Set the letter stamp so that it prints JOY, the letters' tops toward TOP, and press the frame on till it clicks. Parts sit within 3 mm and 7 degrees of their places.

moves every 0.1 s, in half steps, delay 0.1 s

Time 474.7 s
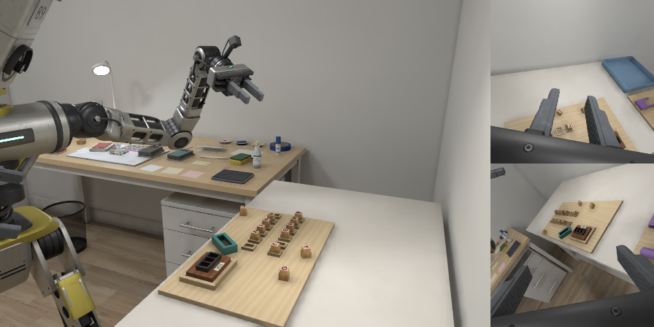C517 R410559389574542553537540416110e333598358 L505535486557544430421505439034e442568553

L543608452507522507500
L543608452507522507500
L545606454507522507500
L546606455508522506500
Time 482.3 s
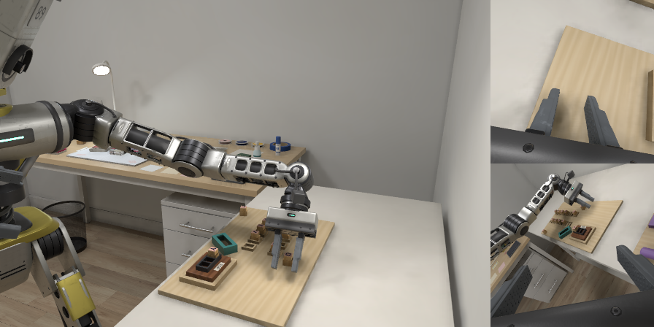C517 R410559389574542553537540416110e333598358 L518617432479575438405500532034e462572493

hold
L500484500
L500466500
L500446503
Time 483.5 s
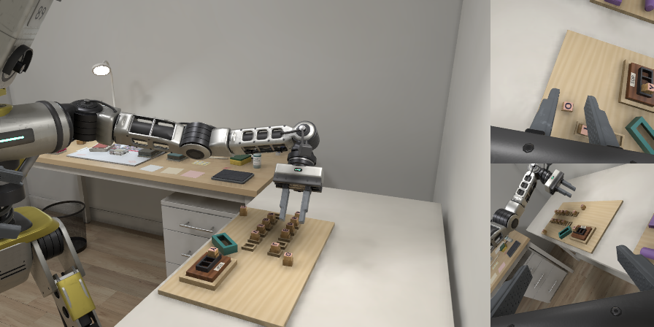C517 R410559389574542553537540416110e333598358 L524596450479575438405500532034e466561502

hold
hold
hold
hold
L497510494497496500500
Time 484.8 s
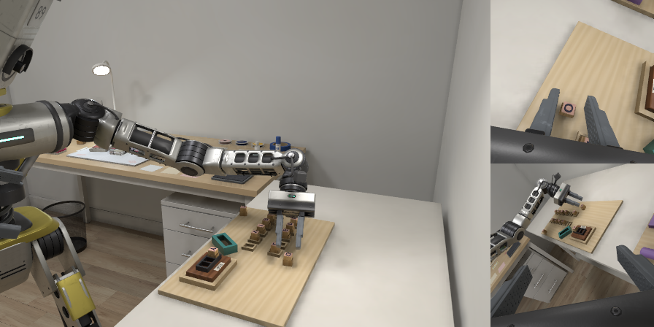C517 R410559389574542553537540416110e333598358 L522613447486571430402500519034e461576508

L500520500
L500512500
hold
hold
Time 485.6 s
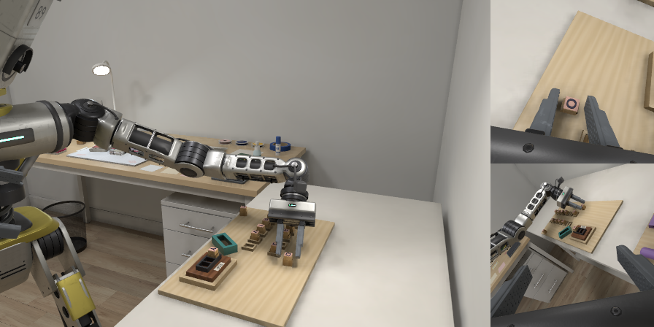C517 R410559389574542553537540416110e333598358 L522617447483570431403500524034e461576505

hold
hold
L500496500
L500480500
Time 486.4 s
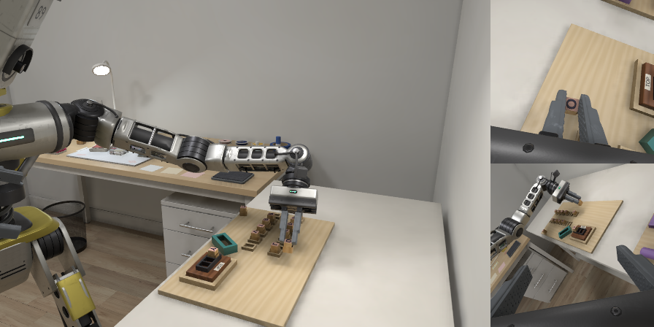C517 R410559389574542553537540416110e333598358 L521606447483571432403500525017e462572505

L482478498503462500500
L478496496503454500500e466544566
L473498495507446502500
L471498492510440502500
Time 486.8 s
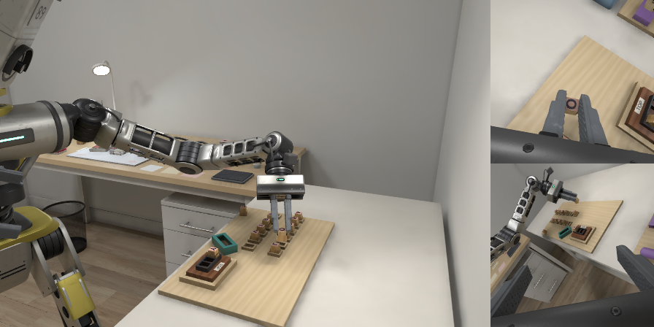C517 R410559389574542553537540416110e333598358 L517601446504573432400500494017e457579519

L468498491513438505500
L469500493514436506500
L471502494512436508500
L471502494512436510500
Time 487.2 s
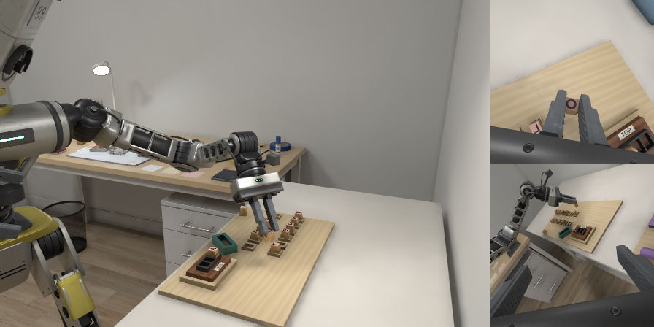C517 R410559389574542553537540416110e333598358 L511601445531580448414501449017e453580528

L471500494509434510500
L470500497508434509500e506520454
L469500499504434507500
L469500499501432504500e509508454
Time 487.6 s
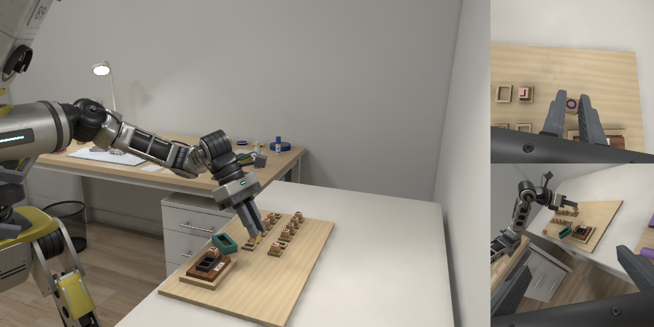C517 R410559389574542553537540416110e333598358 L504601444545585473448500415017e454583521

L466500498500432500500e517488463
L466500498499434496500e521476464
L466500498499434493500e522474459
L466500498499438490500e518476451
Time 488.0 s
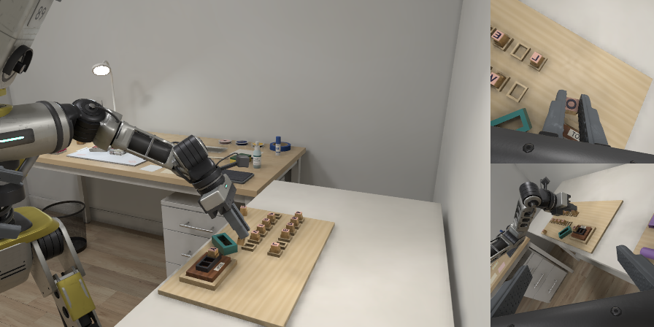C517 R410559389574542553537540416110e333598358 L497601444554584498496500400017e458582513

L470500497502446490500e522460456
L475500496502454490500e531426463
L476500497502456490500e534400463
L473502500505452490500e526392449
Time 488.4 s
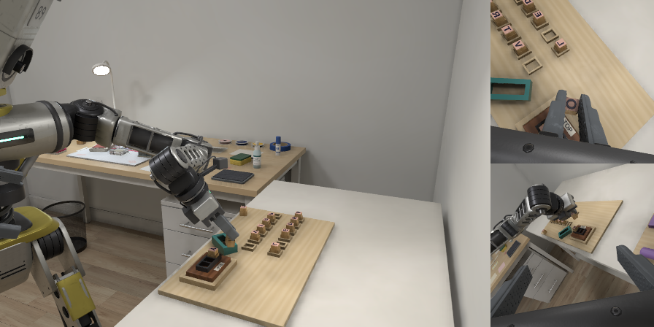C517 R410559389574542553537540416110e333598358 L490601443557579521535500406017e463572503

L470500500508446490500e514400436
L467500500508442490500e502412425
Re500500500 L465500500506438492500e491426419
L466498498506438495500e484446423
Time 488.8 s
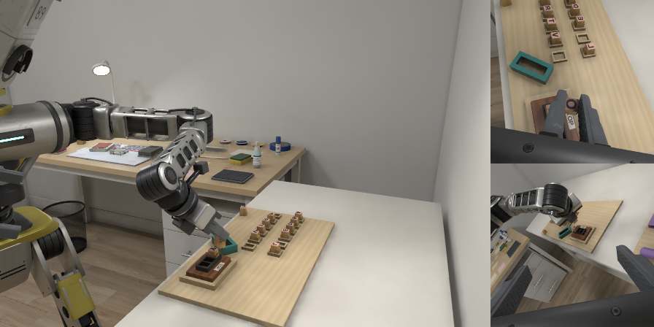C517 R410559389574542553537540416110e333598358 L484601443549573547570500428017e466550489

L468500497504444496500e483466440
L476510497501460499500e488486460
L487520498500478500500e493498477
L494518500
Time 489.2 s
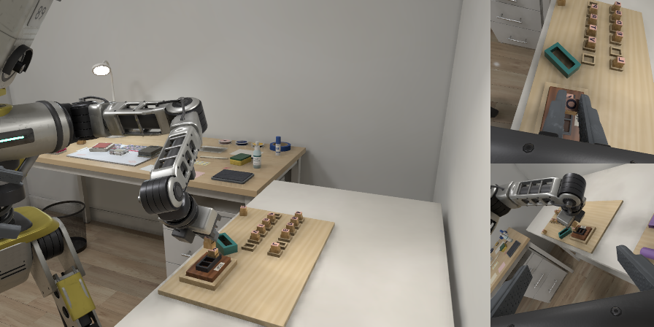C517 R410559389574542553537540416110e333598358 L478602442530571564591499458017e463542477

L497508500
L500502500500500500500
L500500500
L500500500
L500506500
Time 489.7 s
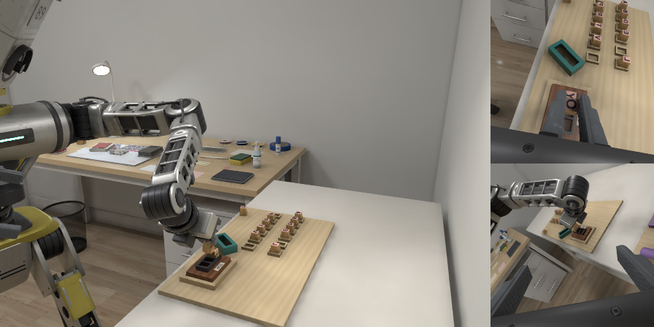C517 R410559389574542553537540416110e333598358 L477604442529570565592499460017e462542475

L501516501e499502496
L501522501e497498494
L500522500e496496490
L499520499e496498490
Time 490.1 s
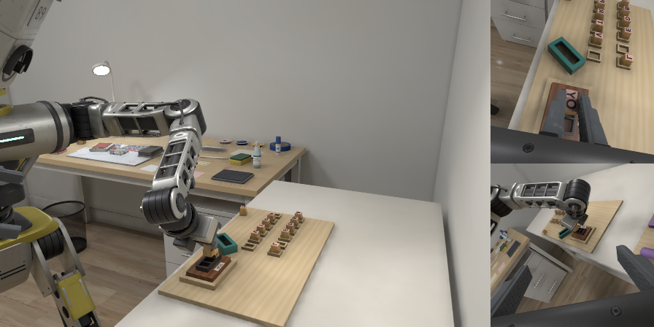C517 R410559389574542553537540416110e333598358 L478607443529570565591499460017e462542474

L499518499e496498490
L500518500e497500494
L500514500e497500494
L500508500e497496494
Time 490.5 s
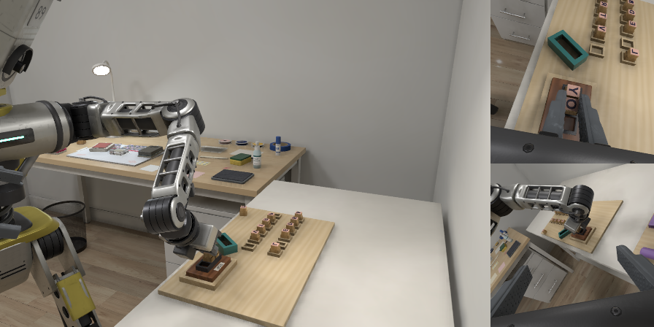C517 R410559389574542553537540416110e332598358 L477611442529570565591499460017e461542472

hold
hold
hold
L500502500500500500513
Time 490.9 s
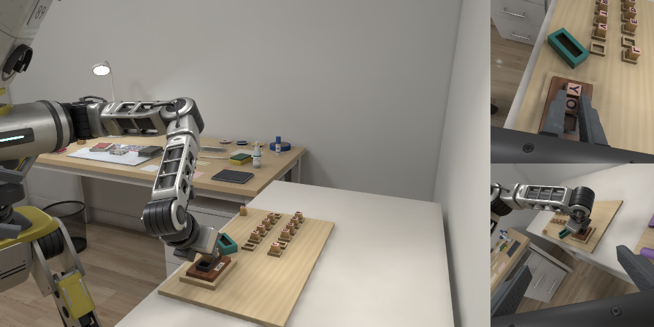C517 R410559389574542553537540416110e332598358 L477612442529570565591499460017e461541472

hold
L501500501500500500504
L500486500
L500470500
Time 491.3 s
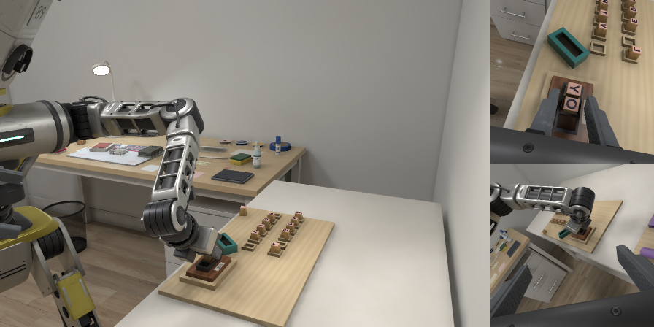C517 R410559389574542553537540416110e332598358 L477612442529570565591500460033e461542472

L506464524500498500500
L513468559500494500500
L521480592500490500500
L526494612500488500500
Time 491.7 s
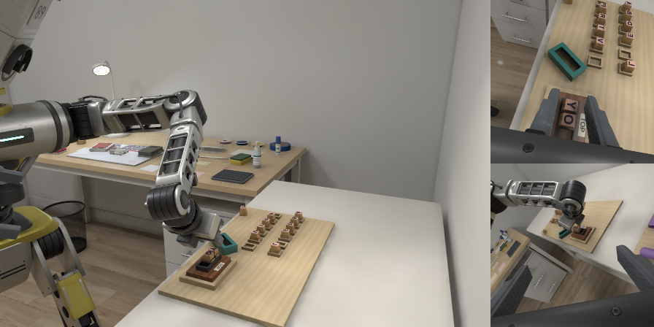C517 R410559389574542553537540416110e332598358 L479605448528571565592499461033e463537478

L527500619500486500500
L528502620500486500500
L528502620501486501500
L528502620501488501500
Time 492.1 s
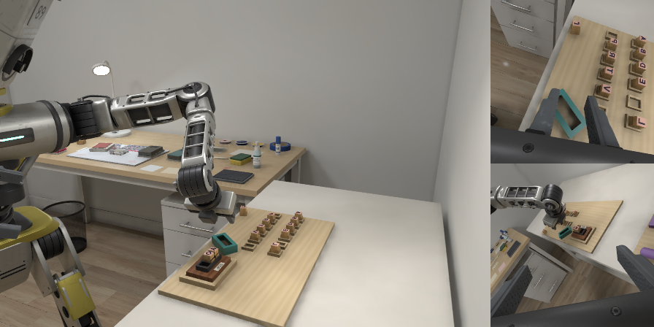C517 R410559389574542553537540416110e332598358 L485605474521571567596499471033e466535502

L528502620500488500500e480496600
L527500619500486500500e474502594
L526500614500488500500e472514585
L525504607503488500500e469524579
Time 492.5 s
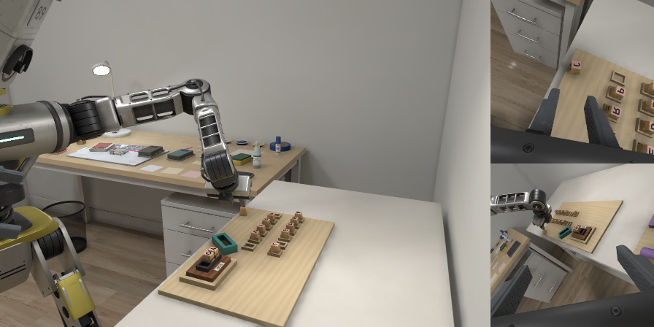C517 R410559389574542553537540416110e333598358 L491605500514571569598500480033e462535524

L518518579501492499500e478526553
L512536546500496500500e489524526
L506542519500498500500e500526506
L501540504e504524496
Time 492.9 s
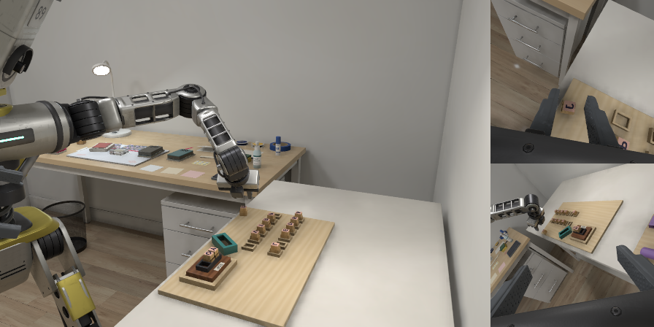C517 R410559389574542553537540416110e333598358 L496609518509571570599500486033e457541537

L500532500e505512493
L500524500
L500516500
hold
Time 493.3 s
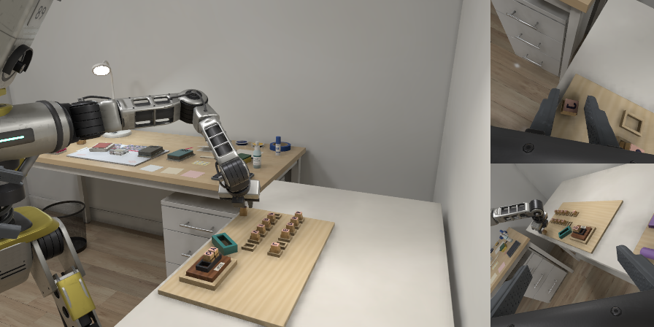C517 R410559389574542553537540416110e333598358 L496616519509571570599500487033e458544536

hold
L501498499500500500466
hold
hold
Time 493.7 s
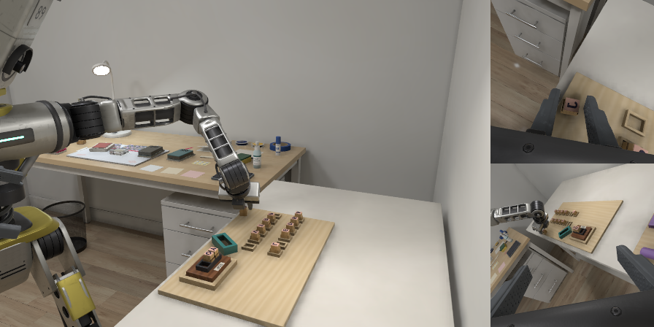C517 R410559389574542553537540416110e333598358 L496617519509571570599500487018e458544535

hold
hold
L499486499
L499464499
L500440497500506500500
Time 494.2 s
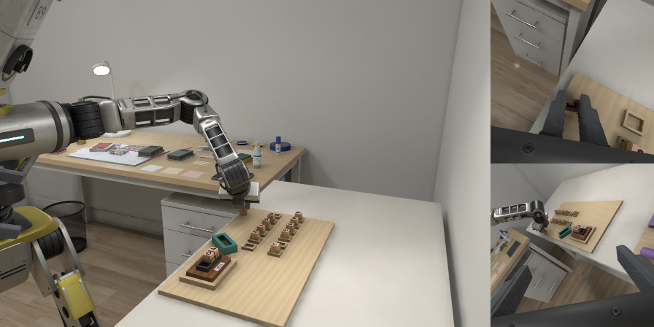C517 R410559389574542553537540416110e333598358 L496616519509571570599500487017e458544535

L502420490500514500500
L521434467500532500500
L545470440499552501500
L552494426494564503500e509484481
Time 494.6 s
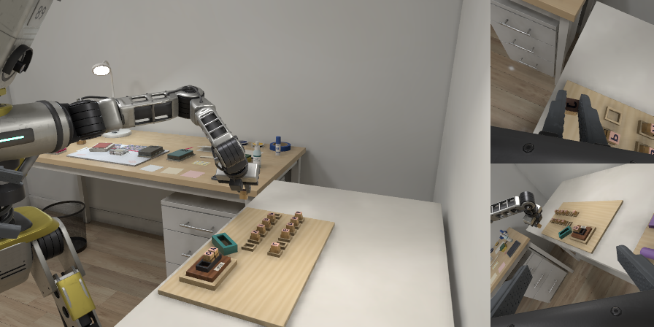C517 R409559389574542553537540416110e333598358 L498602515518571568597500474017e456541539

L543500426491568505500
L532500428490568507500
L524502432490568509500e489510521
L517502436490568512500e488514522
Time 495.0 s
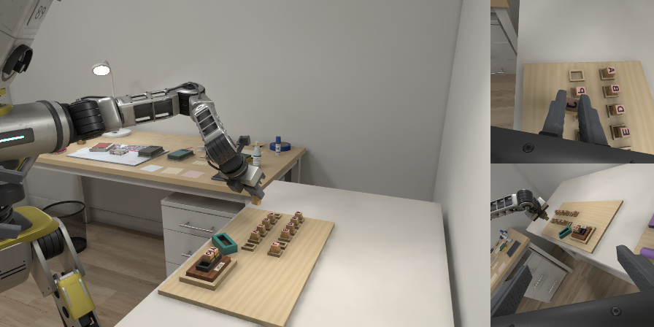C517 R410559389574542553537540416110e333598358 L507601499545576548572500431017e457539537

L509502438491566514500
L500500441494566514500
L496500442497568511500
L493502442498568510500
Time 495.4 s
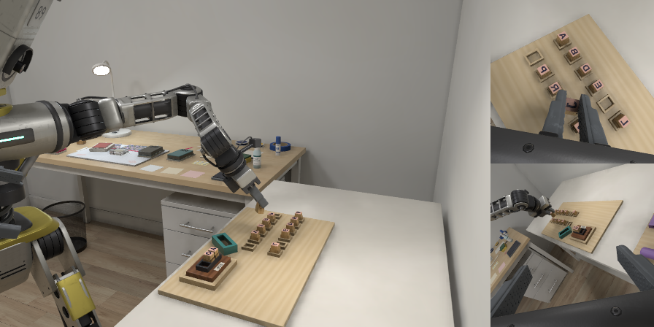C517 R410559389574542553537540416110e333598358 L509601485554583517529500404017e454541542

L489502440500568508500
L487500441500568506500
L484500441499570501500
L484500441497570497500e496496504
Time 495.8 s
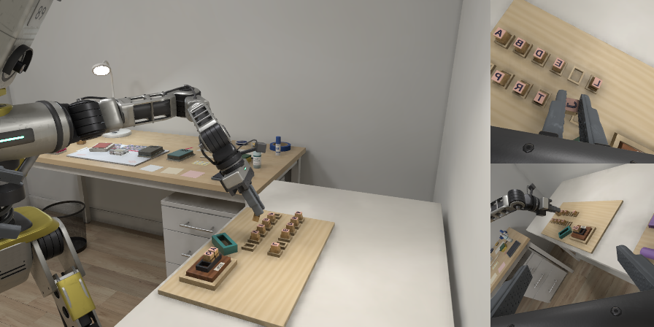C517 R410559389574542553537540416110e333598358 L507601472550586489478500402017e453542544

L481500441497568494500
L479498444495568491500
L473500446492568491500
L470500449489566491500
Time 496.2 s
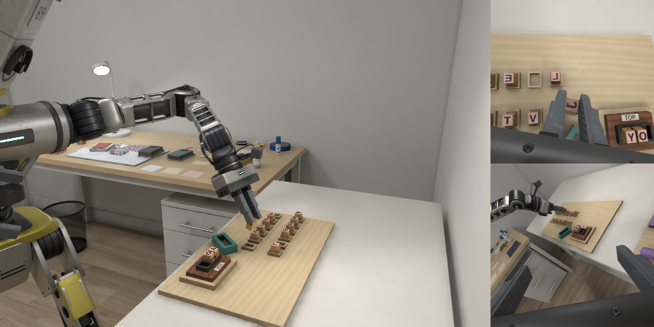C517 R410559389574542553537540416110e333598358 L502601459540584463432500427017e452542545

L465498450488566492500
L456498451486568494500
L449498449487568495500
L440500452487568498500
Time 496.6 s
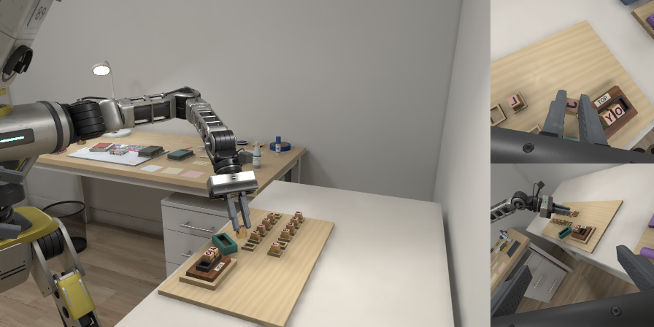C517 R410559389574542553537540416110e333598358 L494601448520577439405500469017e452543545

L433500453489570499500
L430500459492566500500
L432502464494560500500e523500460
L452510474496544501500
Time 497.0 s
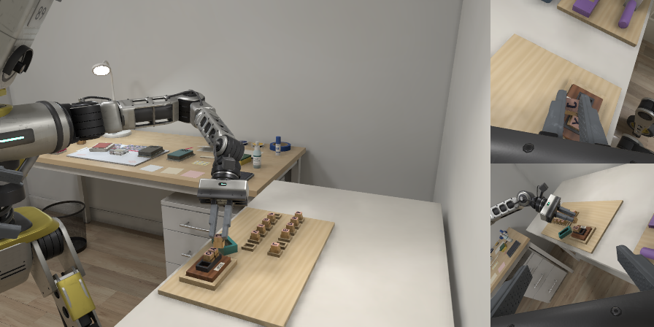C517 R410559389574542553537540416110e333598358 L480601438487572432402500519017e457545539

L478518485499524501500
L493516495500510500500
L499506499
hold
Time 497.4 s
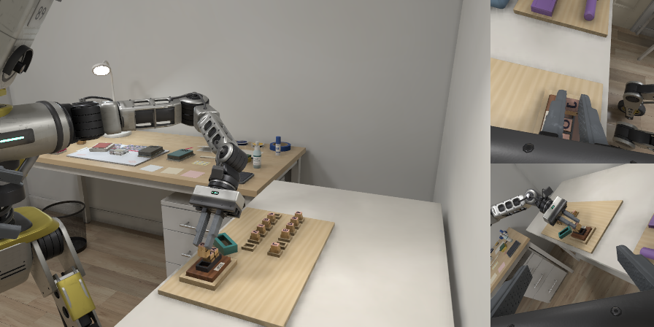C517 R410559389574542553537540416110e333598358 L474604434472571435408500540017e460546533

hold
L501508501
L501518501
L501522501
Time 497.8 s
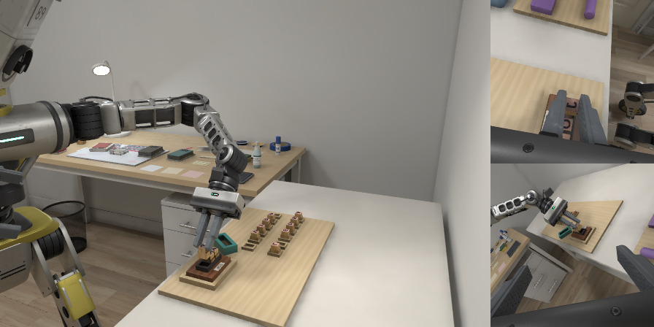C517 R410559389574542553537540416110e333598358 L474605434472571435408500540017e460546533

L500522500
L500522500
L500518500
L500514500
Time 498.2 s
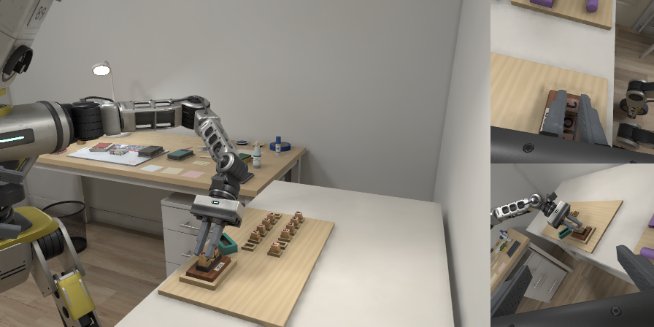C517 R410559389574542553537540416110e333598358 L474610434472571435408500540017e460548532

L500512500
hold
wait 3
L500502500500502500513
hold
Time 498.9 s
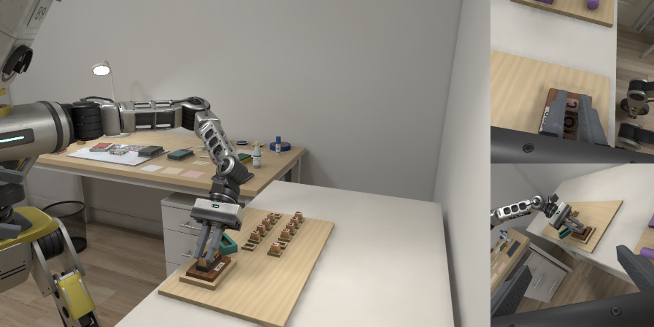C517 R410559389574542553537540416110e333598358 L474612434472571435408500540017e460549531

hold
hold
hold
hold
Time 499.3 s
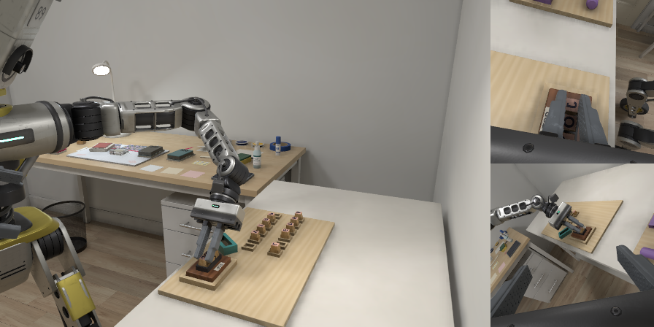C517 R410559389574542553537540416110e333598358 L474612434471571435409500541022e460549531

hold
hold
L500490500500498500526
L500472500
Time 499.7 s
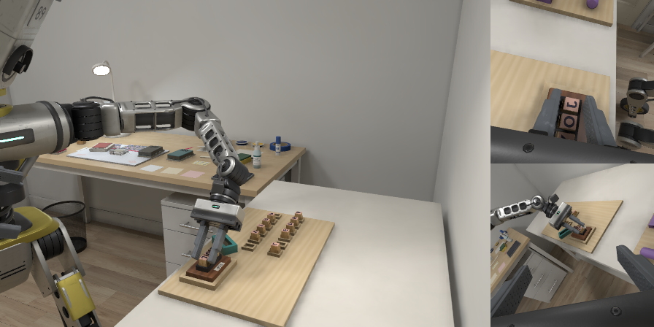C517 R410559389574542553537540416110e333598358 L474612434471571435409500541044e460549531

L504464513500490500500
L513468535500472500500
L520480558500454500500
L523492573500442500500
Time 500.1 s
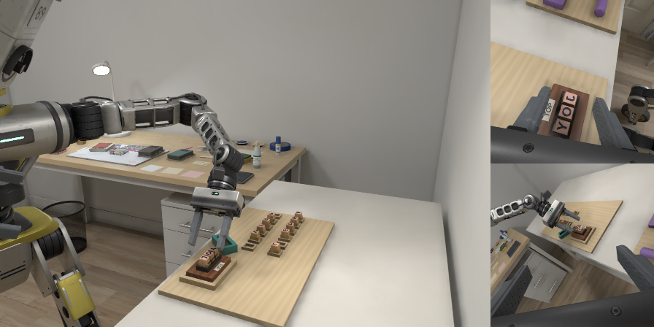C517 R410559389574542553537540416110e333598358 L476605440482571432403500526056e457546537

L525500580500436500500
L524502583500434500500
L525506580500436500500
L525514578500438500500
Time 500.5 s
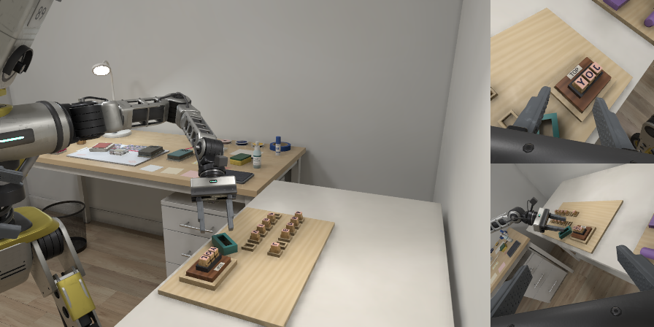C517 R410559389574542553537540416110e333598358 L481605457516571431402501478056e443548556

L520530558500454500500
L510550529500478500500
L504556507501494501500
L501546501
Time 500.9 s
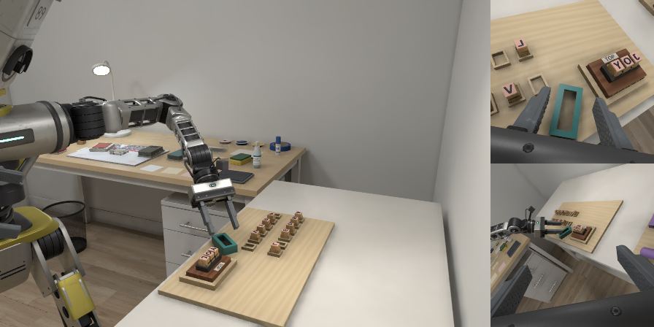C517 R410559389574542553537540416110e333598358 L484613467534570437412500453056e434550562

L500534500
L500526500
L500518500
L500508500
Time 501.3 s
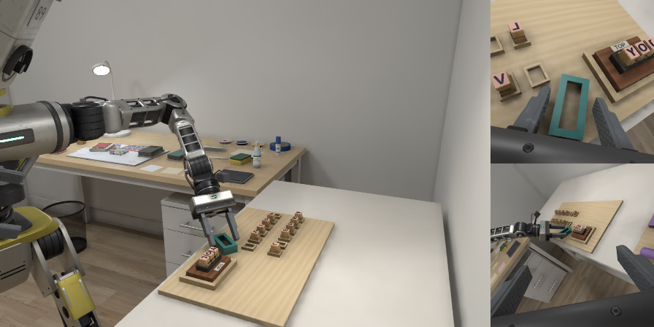C517 R410559389574542553537540416110e333598358 L484620467533571438412500453056e437550560

hold
hold
L500500500500500500460
L500500500500500500460
L500500500500500500460
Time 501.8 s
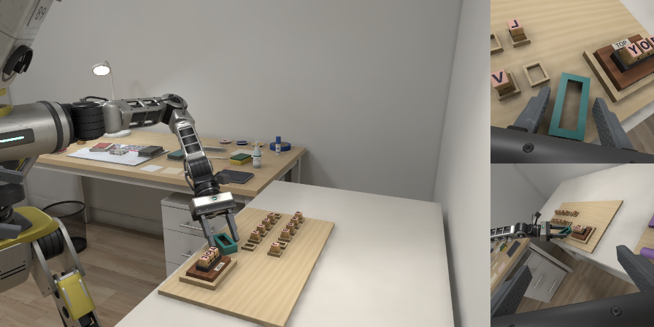C517 R410559389574542553537540416110e333598358 L484621467533571438412500453050e438550560

L500500500500500500490
L500490500500500500490
L500472500500500500490
L500448500
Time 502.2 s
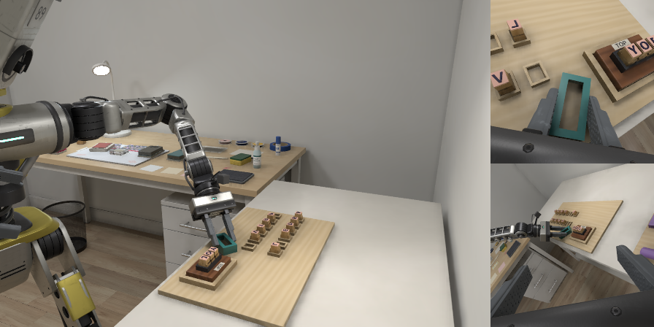C517 R410559389574542553537540416110e333598358 L484620467533571438412500453037e438550560

L500426500
L496430484500514500500
L488458457500538500500
L483484437500556500500
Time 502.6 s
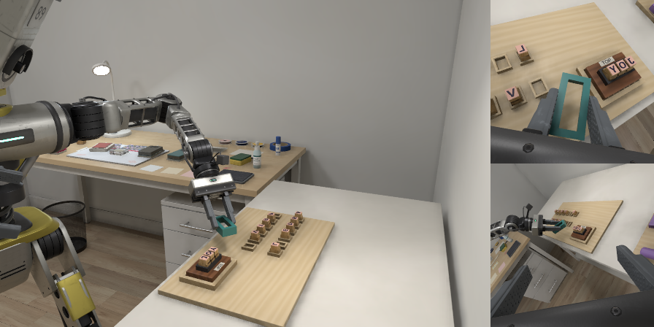C517 R409559389574542553537540416110e333598358 L484606466531571437410500456037e434550563

L482496433500562500500
L480498434500562500500
L479500432500562500500e567488434
L480500437497558500500e559490428
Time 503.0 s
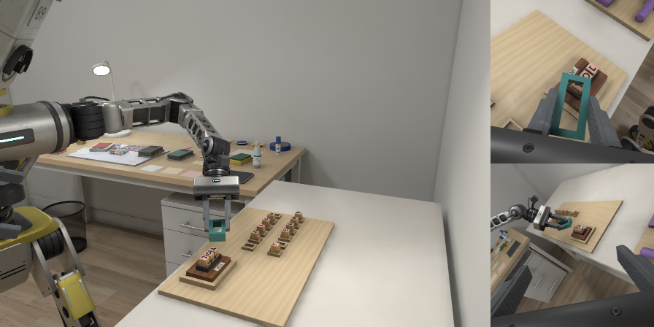C517 R410559389574542553537540416110e333598358 L480604452500571430400500499037e446548552

L483500445497552500500e549494429
L486504461500538500500e535498444
L493514477500520500500
L498516491499508499500
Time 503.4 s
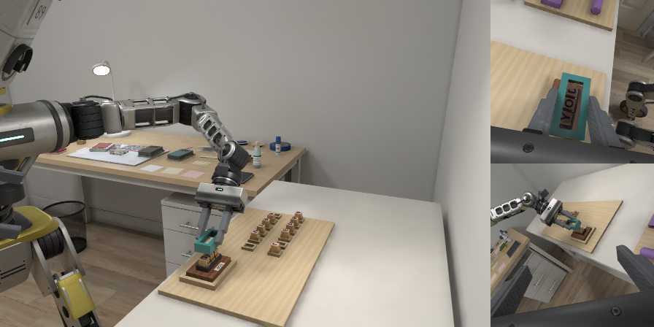C517 R410559389574542553537540416110e332598358 L476605440474571434407500537037e457546537

hold
L500500500500500500500
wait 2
L500502500
L500508500
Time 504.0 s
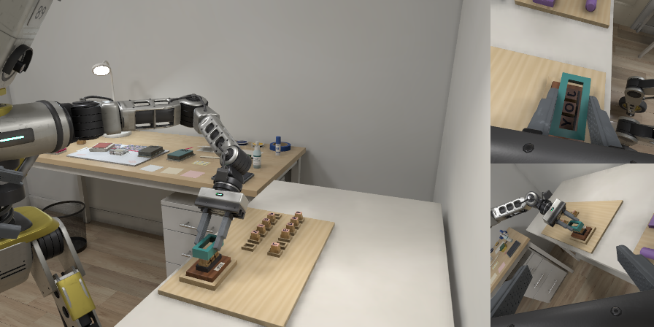C517 R410559389574542553537540416110e332598358 L476607439472571435408500540037e458547535

L500512500
L500512500
L500510500
L500510500
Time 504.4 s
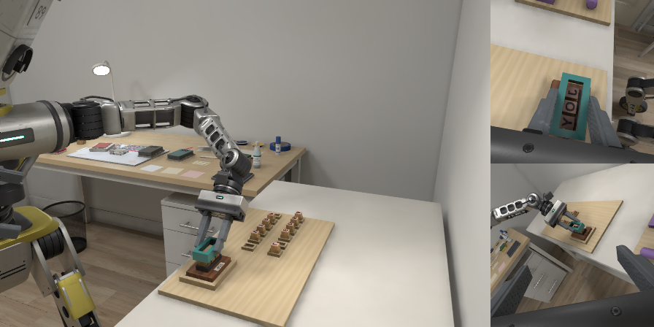C517 R410559389574542553537540416110e332598358 L476609439472571435408500540037e459548535

L500512500
L500512500
L500512500
L500510500
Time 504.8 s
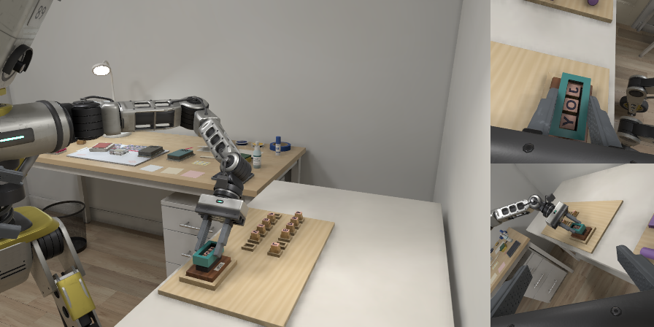C517 R410559389574542553537540416110e332598358 L476611439472571435408500540037e459549535

L500510500
L500512500
L500512500
L500510500
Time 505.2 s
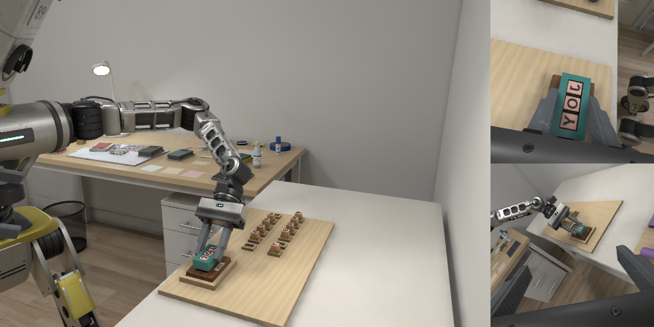C517 R410559389574542553537540416110e332598358 L476614439472571435408500540037e459550534

L500510500
L501512501
L501516501
L500522500
